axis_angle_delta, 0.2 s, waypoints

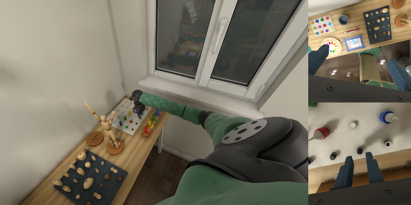R 753 -375 842, -1 0 -100, 47 -89 0, 24. L 562 310 1550, 0 0 -100, 0 -100 0, 110. Base. Head -37 43. Camera 129 -49 1652, 58 -43 -69, -60 -80 0

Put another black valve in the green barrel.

right position: 0.1 -0.1 -0.3; rotation: -0.16 -0.98 -0.09 0.1
left position: 0.0 0.0 0.0
base: 0.0 0.0 0.0
